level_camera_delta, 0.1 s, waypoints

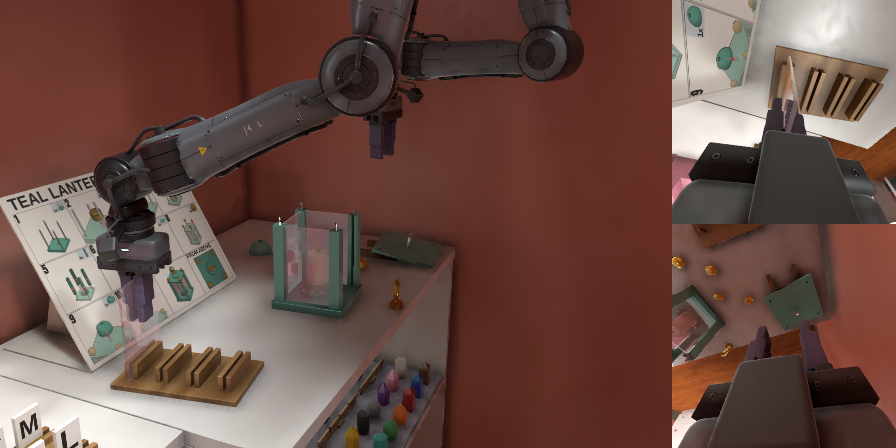R 105 277 1445, 0 100 0, 54 0 84, 40. L -297 419 901, 0 100 0, 97 0 -23, 8. Base. Camera 522, 0 30 96, 100 0 0

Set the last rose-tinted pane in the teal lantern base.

R500500500 L503463503500501500492 B500500500
